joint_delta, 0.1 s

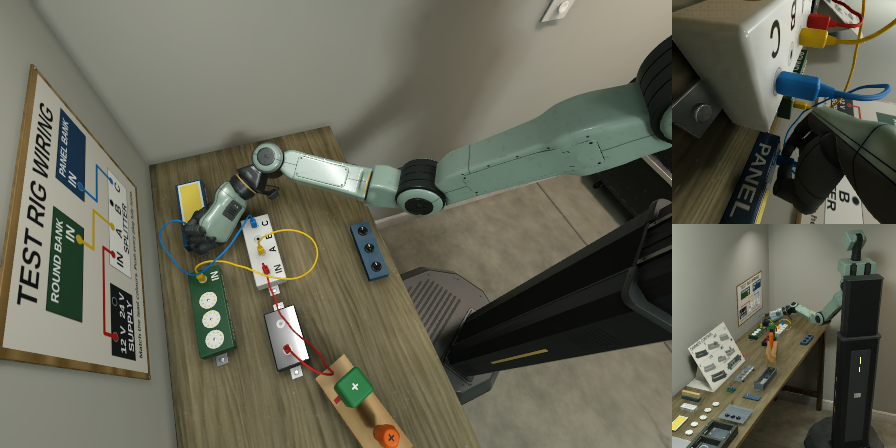R joints -24 34 58 64 -59 -145, 703 462 44, 69 55 -47, -61 79 4, 2, tips 20 40 128, 25 69 132, 8 54 76, -13 52 67. Torso joints 672. Base. Camera 236 548 738, 27 -41 -87, -79 -62 5

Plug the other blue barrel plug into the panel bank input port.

R500493527486491525501t500500500i500501500m500500500r500499500 B500500500
